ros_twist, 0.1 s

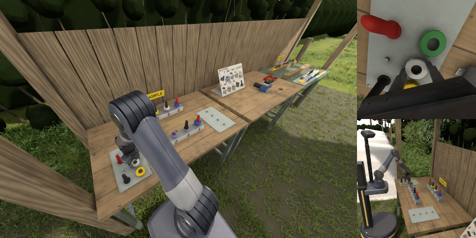R 473 131 878, 0 0 -100, 59 -81 0, 55. Base. Camera 11 108 1578, 62 -41 -67, -55 -84 0

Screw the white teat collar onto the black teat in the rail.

twist: {linear: {x: -0.001, y: -0.030, z: 0.070}, angular: {x: 0.00, y: 0.01, z: 0.13}}
gripper: {position: 0.046}
cmd_vel: {linear: {x: 0.000, y: 0.000}, angular: {z: 0.00}}
